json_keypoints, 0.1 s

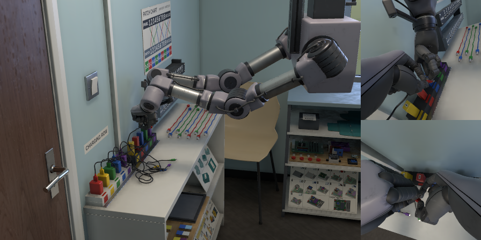R 661 -69 134, -38 70 -60, 71 -20 -68, 0, tips 16 36 108, 22 57 109, 5 45 64, -12 42 57, -28 39 53. L 677 -56 154, -1 -30 -95, -57 78 -25, 0, tips 19 -39 124, 21 -50 119, 5 -35 76, -11 -33 67, -26 -32 61. Base. Camera 426 1647 785, 6 -94 -34, -100 -6 -3
{"right": {"points": [706.9, -152.9, 206.5, 654.0, -66.9, 140.9, 668.1, -70.8, 127.3], "thumb": [16.0, 36.0, 107.5], "index": [21.7, 56.6, 109.4], "middle": [5.0, 44.5, 64.5], "ring": [-11.6, 41.8, 57.5], "little": [-27.5, 39.3, 52.5]}, "left": {"points": [677.9, -19.2, 268.0, 671.3, -47.9, 151.2, 682.7, -63.6, 156.2], "thumb": [19.5, -38.6, 124.1], "index": [20.8, -49.8, 119.1], "middle": [5.0, -34.6, 75.9], "ring": [-10.6, -32.8, 67.5], "little": [-25.9, -32.2, 60.6]}, "base": [0.0, 0.0, 0.000]}

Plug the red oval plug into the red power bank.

{"right": {"points": [706.7, -152.0, 206.5, 653.7, -66.0, 141.0, 667.9, -70.0, 127.4], "thumb": [17.0, 39.4, 106.0], "index": [21.7, 52.5, 107.4], "middle": [5.0, 44.6, 64.4], "ring": [-11.5, 41.4, 57.7], "little": [-27.1, 38.5, 53.3]}, "left": {"points": [677.8, -19.9, 267.8, 671.4, -48.6, 151.1, 682.8, -64.3, 156.0], "thumb": [26.2, -75.6, 102.9], "index": [19.5, -27.8, 103.4], "middle": [5.0, -34.7, 76.0], "ring": [-11.0, -32.7, 67.5], "little": [-25.8, -32.8, 60.3]}, "base": [-0.1, -0.1, 0.000]}
